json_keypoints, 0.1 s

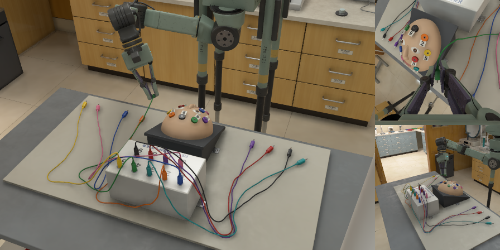R 681 -104 171, 19 43 -88, 52 -81 -28, 11. Base. Camera 1649 409 896, -73 -30 -62, -37 93 -2
{"arm": {"points": [657.9, -155.6, 277.3, 672.5, -91.5, 175.7, 688.6, -116.4, 167.0]}, "base": [0.0, 0.0, 0.000]}

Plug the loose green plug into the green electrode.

{"arm": {"points": [658.6, -113.9, 286.4, 685.8, -39.8, 195.5, 700.2, -53.0, 191.2]}}
